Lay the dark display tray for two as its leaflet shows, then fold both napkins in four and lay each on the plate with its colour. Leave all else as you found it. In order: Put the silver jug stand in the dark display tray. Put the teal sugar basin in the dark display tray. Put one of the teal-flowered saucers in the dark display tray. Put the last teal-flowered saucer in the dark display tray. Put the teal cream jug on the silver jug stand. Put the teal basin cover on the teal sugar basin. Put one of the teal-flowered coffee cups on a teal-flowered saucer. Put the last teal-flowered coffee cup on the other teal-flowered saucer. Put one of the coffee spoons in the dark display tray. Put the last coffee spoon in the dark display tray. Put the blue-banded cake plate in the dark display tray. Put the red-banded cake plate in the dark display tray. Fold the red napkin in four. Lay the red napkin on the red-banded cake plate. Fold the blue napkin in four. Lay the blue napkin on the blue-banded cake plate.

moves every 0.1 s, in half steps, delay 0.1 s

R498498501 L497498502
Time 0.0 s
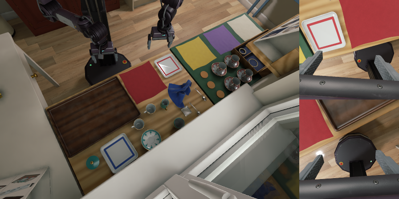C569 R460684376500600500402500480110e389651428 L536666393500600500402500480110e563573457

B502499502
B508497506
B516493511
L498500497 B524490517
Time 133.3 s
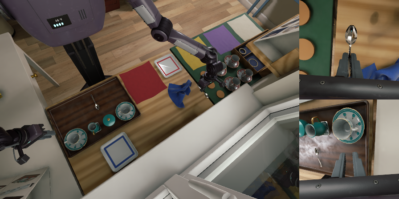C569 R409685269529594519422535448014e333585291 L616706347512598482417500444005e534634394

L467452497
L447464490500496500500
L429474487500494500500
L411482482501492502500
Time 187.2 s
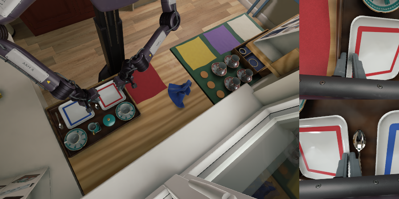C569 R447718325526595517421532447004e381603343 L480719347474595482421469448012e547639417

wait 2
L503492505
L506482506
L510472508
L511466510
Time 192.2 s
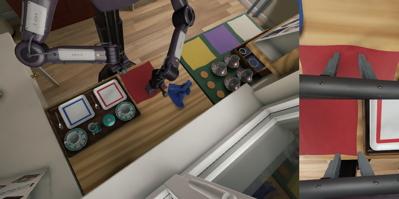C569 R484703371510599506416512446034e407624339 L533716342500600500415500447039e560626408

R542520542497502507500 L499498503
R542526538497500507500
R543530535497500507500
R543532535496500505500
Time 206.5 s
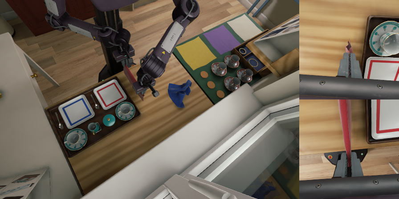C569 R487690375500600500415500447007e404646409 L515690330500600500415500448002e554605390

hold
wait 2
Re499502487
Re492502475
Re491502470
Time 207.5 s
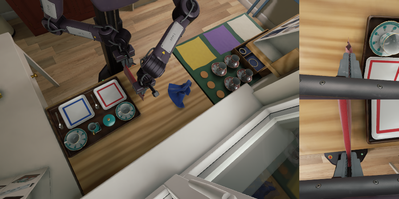C569 R487690375500600500415500447007e401646401 L515690330500600500415500448002e554605390

R515516512496500505500e518508480 L516514514e528494511
R520518514496500505500e520510476 L519516516496500505500e529504517
R521520515496500505500 L520520518497498507500
R522520517497500507500 L522522517495500508500
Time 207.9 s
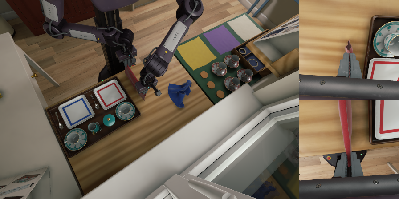C569 R490693377497600498415496447007e404648396 L518693332497600498415497448002e559605393

R522522517495500508500 L522522517495500508500
R523522519495500508500 L523522519494500509500
R523522519495500508500 L523522519495500510500
R523522519495500508500 L525522518495500510500
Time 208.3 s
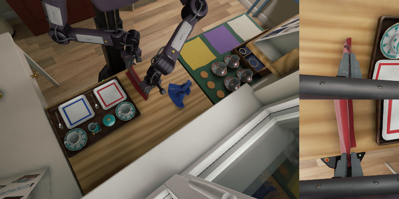C569 R495698381491599494416489447008e410650390 L523698335492599495415490448002e566608399

R525522518495500510500 L524522516494500509500
R525522518495500510500 L522522517494500509500
R523522519494500509500 L523522519495500510500
R523522519495500508500 L523522519495500510500
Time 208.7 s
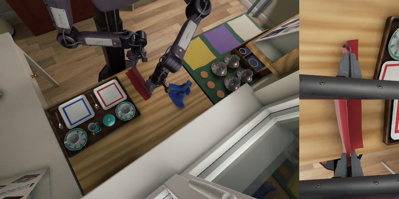C569 R501703384484598490417481448008e419651386 L529703339485598490416482448002e573611407

R522522517495500508500 L522520517494500509500
R522522517495500508500 L522522517494500509500
R522520517494500509500 L522522517494500509500
R522520517494500509500 L523522519494500509500
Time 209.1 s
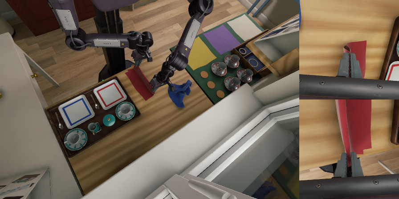C569 R506708388477596486418474449008e428652384 L534708342478596486418474449002e578614415

R522522517495500508500 L522520517495500510500
R524522516495500508500 L522520517495500510500
R522522517494500509500 L522522517494500509500
R522520517495500508500 L522522517494500509500
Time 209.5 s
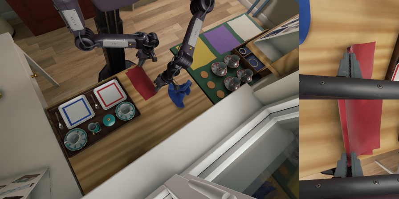C569 R511713391471594482420466451008e439652385 L539713346470594482420466451002e582616422

R518518515495500508500 L518518515495500508500
R515514512497500507500 L513514510496500505500
R510510508498500504500 L510510508498498504500
R505506504 L506506506498498504500
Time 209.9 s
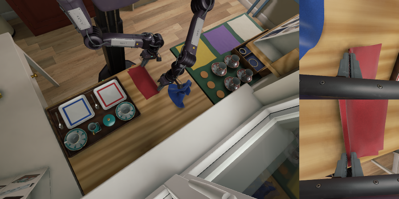C569 R516718394465591478423459452008e448650387 L544718349465591479422459452002e583617427

L501500502498500501500
hold
hold
hold
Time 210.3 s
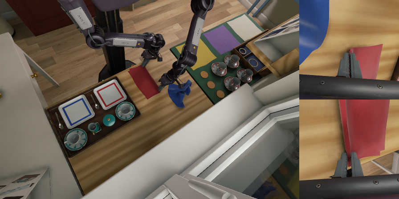C569 R517719395464591478423458452008e450650388 L545719349464591477423458452002e583618428

hold
hold
R496498500 L496498500
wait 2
R497500499
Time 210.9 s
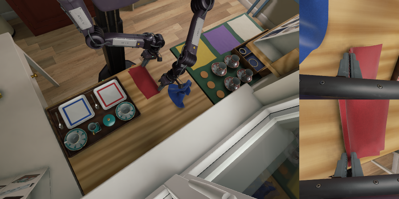C569 R517718395464591478423458452008e449650387 L545719349464591477423458452002e583618428

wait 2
R498498501500500500516 L497500499500500500520
hold
L498498501
hold
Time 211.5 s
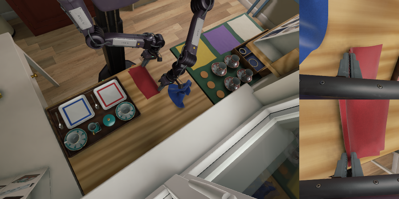C569 R517719395464591478423458452010e450650388 L545719349464591478423458452002e583618428

hold
hold
hold
hold
R497490499501500497500 L499488503
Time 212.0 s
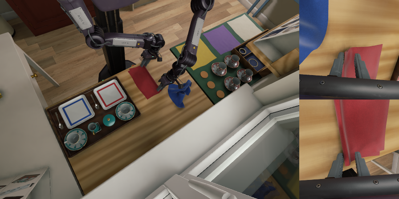C569 R517719395464591478423458452024e450650388 L545719349464591477423458452022e583618428

R497478499503498493500 L503474505500500500503
R497466499507498489500 L509462506
R497460499509496488503 L508458509500500500504
R496462498507494489500 L505460509499504498500
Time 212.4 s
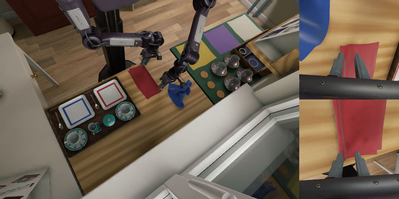C569 R517713395470594481421465450024e446651387 L546713350464591477423458452022e586616430

R494468494507492489504 L502468511501508497504
R490476487506486491500 L499476514499516494500
R486484481505476492500 L494484520496526490500
R483486473504470491500 L491488524495532489500
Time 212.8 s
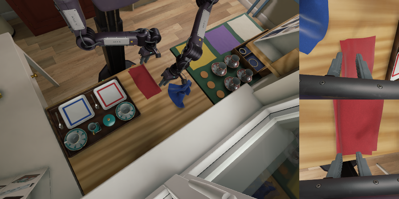C569 R515707393479596484424473441028e439652386 L547707353465592480418460460028e588612432

R480486468504468491503 L491488524497534488503
R478488469505466492500 L491488524497534488500e505480490
R480488468505466492500 L490488525495536489500e506480491
R480486468504466491500 L491488524495536489500e506482494
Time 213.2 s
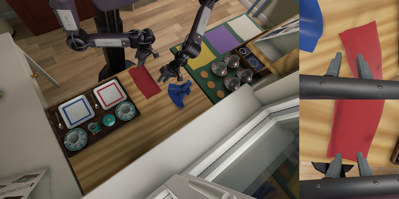C569 R512704386490598483440480423031e429652383 L546704358469594485407467484031e590609432

R478486469504466491504 L492488526497534488503
R479488470505466490500 L492488526496534486500
R482488471505466490500 L491488524494536487500
R488492472505466492500 L490490525495536489500
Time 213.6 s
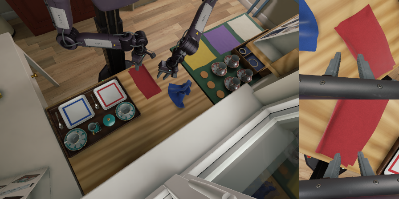C569 R508701379501599486461488409035e418651384 L544702364475596490404476511034e591605432

R490496473504464495500 L490492522495534489503
R496500474504464495500 L486496520495534489500
R500502477505466497503 L484500519495536491500
R503504477503466498500 L481504519494536494500
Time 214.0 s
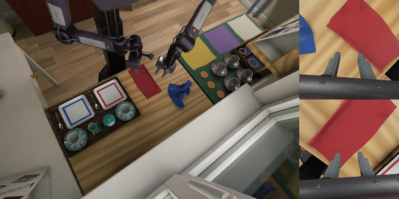C569 R507701373509599491487492401035e413650391 L542701368480598492408485537037e592603431

R503504477503464498500 L482504516491536494500
R500504477505464497500 L482506516493536493500e500492488
R501504478505466497500 L480506517493536493503
R501506478502466496500 L479506515494536494500
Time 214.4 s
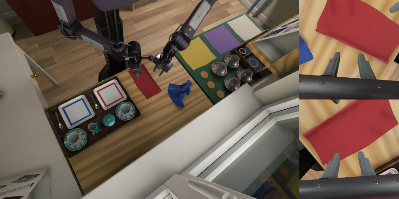C569 R507702368512599498514496401038e418651401 L538702372483598492422492562037e592602430

R500504477502464496500 L479504515494534494500
R500504477505464497500 L482504513494530494500
R502504480505466497500 L484504512494526494500
R501502483503472498500 L489502509496518498500
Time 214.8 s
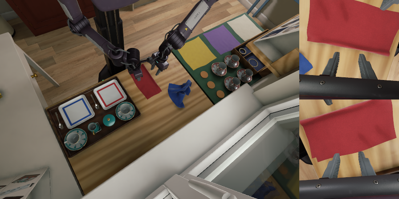C569 R508703362514599505540499408038e427651408 L534704375485599491439498579040e592602429

R501502486502478499500 L494500506497510499500
R499502491502486499500 L495500503499504498500
L497500502
R497498499500500500503e493500500 L497500502500500500500
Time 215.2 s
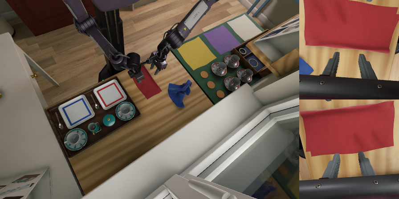C569 R508704360514599509552500415038e435651410 L533704375486599491445500584040e591602428

R497498499500498500500
R496500498500494500500 L498498501
R499500498
R499498498499498498500
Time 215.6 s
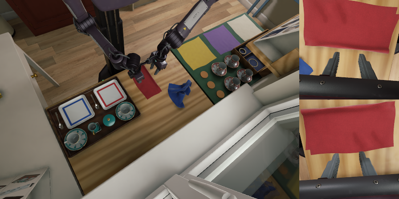C569 R508704359514599510555500416041e434651410 L533704376486598491445500584040e591602428

hold
hold
hold
R498500501
hold
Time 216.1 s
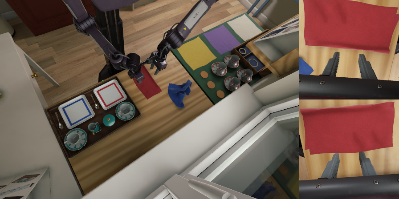C569 R508704359515598509555500417041e434651410 L533704376486598491445500584040e591602428

hold
L490502506
L480508513
L466514521
L456520527
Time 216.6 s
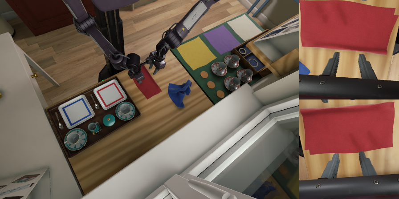C569 R508704359515598509555500417041e434651410 L531705377486598491445500583040e591603428

L448524534
L447524535e483524487
L451522530
L456522524
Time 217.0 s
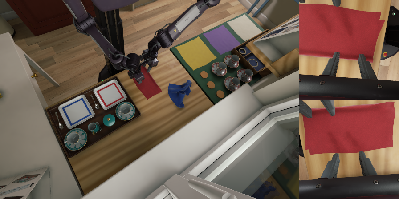C569 R508704359515598509555500417041e434651410 L520711384486599491445500584040e588608427

L467524518
L476522510
L483522506
L486520504
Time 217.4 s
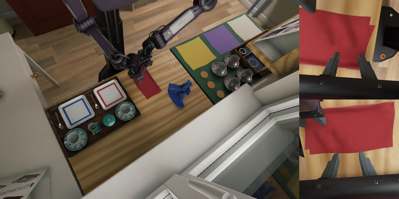C569 R508704359515598509555500417041e434651410 L513716387486598491445500584040e585613425

L492516502
L497512502
L498512501
L498510501
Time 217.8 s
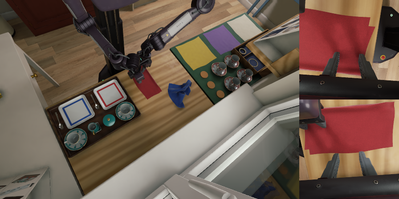C569 R508704359515598509555500417041e434651410 L512719388486599491445500584040e583616424

hold
L498500501
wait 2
L498500501
L498502501
L502502503
L503500505
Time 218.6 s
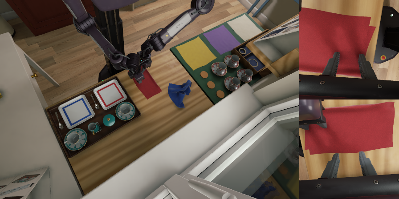C569 R508704359515598509555500417041e434651410 L512721388486598491445500584040e582616424

L504500507
L507502507
L507502507
L507500507
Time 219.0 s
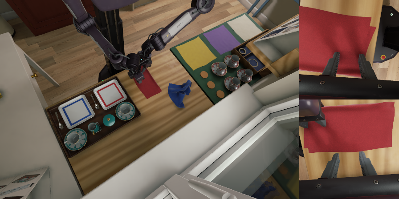C569 R508704359515598509555500417041e434651410 L513721389485598491445500584040e583616426

L507500507
L504502507
hold
hold
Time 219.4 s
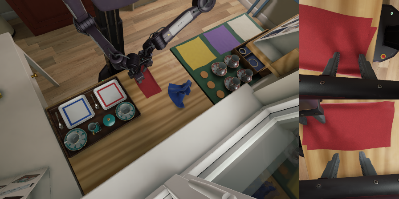C569 R508704359515598509555500417041e434651410 L515721390485598491445500583040e584616427

L499500503
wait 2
R500504504500502500500 L502492499
R503510505 L505480497500500500503e507486496
R506514506502504499500 L507470493e511480495
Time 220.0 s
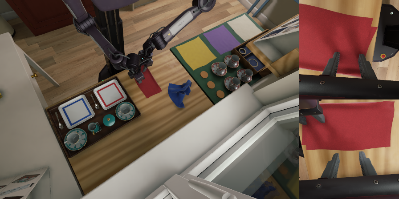C569 R508704359515598509555500416041e434651410 L515720390486599491445500584040e585615427

R507518507502506499500 L513468490
R506520510500506500500 L521476477500504500500
R506520510499506498503 L530486465500506500500
R505520509501506497500 L539494457498506501500
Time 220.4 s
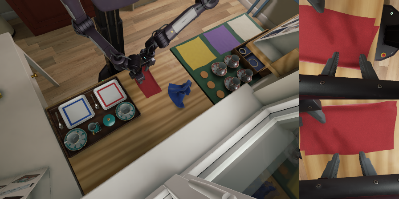C569 R510708361515598509552500414041e432652407 L518714387485598491446500584043e587611427

R507520507 L543500455498506501500
R507520507502504499500 L541502456498508501500
R504520507 L534502460e499486484
R502520503 L523508472500504500500
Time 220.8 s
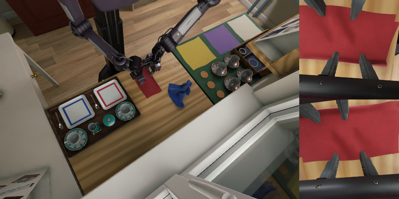C569 R512713362516598510548501413044e430652404 L528714377484598491450500587043e588608426

R499518503 L509514485
R500516504 L500520496
R499514503 L496518500
L496510500
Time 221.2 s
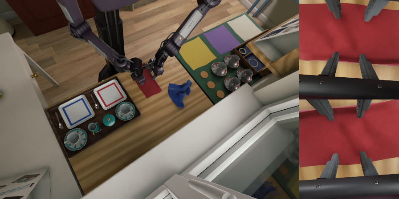C569 R513717363516598510548501412044e428652402 L531717373483598491452500588043e587608424

L497502499
hold
hold
R499504503 L498504501
R499508503 L498508501
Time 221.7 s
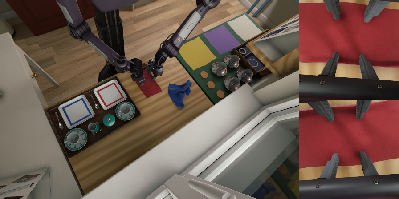C569 R513718363517598510548501412044e428652401 L531719373484598491452500588043e586609423

R498510501 L498510501
R498510501 L498508501
R498506501 L498504501
L498502501
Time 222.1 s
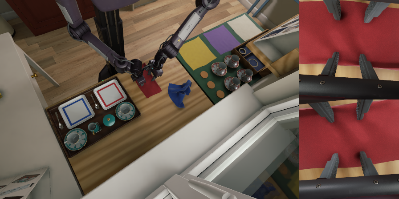C569 R513721363517598510548501412044e427653400 L531721373484598491452500588043e586610423

hold
hold
hold
R498502501500500500496 L498500501500500500496
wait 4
